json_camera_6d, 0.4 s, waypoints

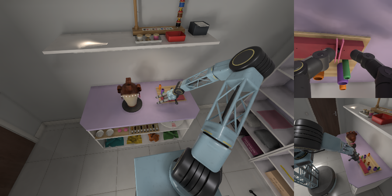R 222 10 1155, -19 33 92, -96 12 -24, 28, tips 0 -27 176, 30 125 157, 0 24 178, -30 123 159. Base. Camera 938, 0 -67 -74
{"arm": {"position": [0.222, 0.010, 1.155], "rotation": [0.194, 0.935, -0.298, -0.963, 0.124, -0.240], "gripper": 0.028, "thumb": [0.000, -0.027, 0.176], "index": [0.030, 0.125, 0.157], "middle": [0.000, 0.024, 0.178], "ring": [-0.030, 0.123, 0.159]}, "base": [0.000, 0.000, 0.000]}

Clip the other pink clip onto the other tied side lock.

{"arm": {"position": [0.230, 0.026, 1.157], "rotation": [0.126, 0.992, 0.002, -0.961, 0.123, -0.249], "gripper": 0.027, "thumb": [0.000, -0.026, 0.176], "index": [0.030, 0.125, 0.157], "middle": [0.000, 0.024, 0.178], "ring": [-0.030, 0.125, 0.156]}, "base": [0.000, 0.000, 0.000]}
